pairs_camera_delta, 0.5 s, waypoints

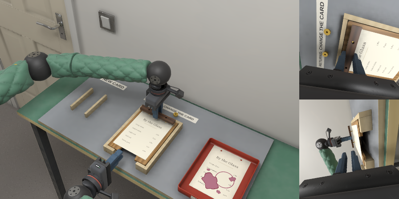R -108 195 1139, 54 -55 63, -3 74 67, 13. L 31 55 1307, -1 72 69, -54 58 -61, 21. Base. Camera 1026, 0 -72 -69

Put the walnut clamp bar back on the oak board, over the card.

R: position x=-1 y=+0 z=-1 rotation rx=+0.8 ry=+0.4 rz=-0.3 | L: position x=+0 y=+9 z=+8 rotation rx=-0.1 ry=+0.6 rz=+0.3 grip=-20 | base forward=+0 left=+0 turn_left=+0.0
